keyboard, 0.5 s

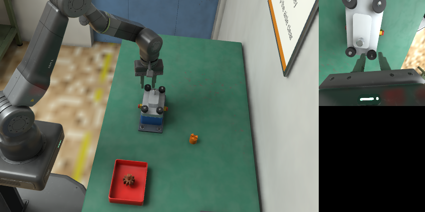R 18 1065 1054, 0 100 0, -99 0 -14, 35. Base. Camera 1175, 5 75 66, 100 -6 0

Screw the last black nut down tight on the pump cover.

> r4 q59
